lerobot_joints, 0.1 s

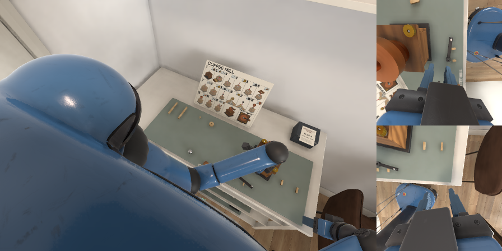R joints 20 -5 124 11 -108 -41, 415 -292 173, 23 11 -97, 43 -90 0, 47. L joints -34 15 98 -5 -109 -67, 465 -16 157, 10 4 -99, -98 15 -10, 28. Torso joints 730. Base. Camera 81 48 882, 40 37 -84, 67 -74 0
{"right_j1.pos": 19.8, "right_j2.pos": -5.1, "right_j3.pos": 123.7, "right_j4.pos": 11.3, "right_j5.pos": -107.7, "right_j6.pos": -40.6, "right_grip.pos": 50, "left_j1.pos": -33.7, "left_j2.pos": 14.6, "left_j3.pos": 97.7, "left_j4.pos": -5.4, "left_j5.pos": -108.6, "left_j6.pos": -66.8, "left_grip.pos": 30, "t1.pos": 729.5, "forward.pos": 0.0, "left.pos": 0.0, "turn_left.pos": 0.0}

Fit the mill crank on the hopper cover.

{"right_j1.pos": 19.7, "right_j2.pos": -5.2, "right_j3.pos": 123.8, "right_j4.pos": 11.2, "right_j5.pos": -107.8, "right_j6.pos": -40.5, "right_grip.pos": 50, "left_j1.pos": -32.7, "left_j2.pos": 11.1, "left_j3.pos": 92.0, "left_j4.pos": -1.5, "left_j5.pos": -101.1, "left_j6.pos": -61.6, "left_grip.pos": 30, "t1.pos": 729.6, "forward.pos": 0.0, "left.pos": -0.1, "turn_left.pos": 0.0}
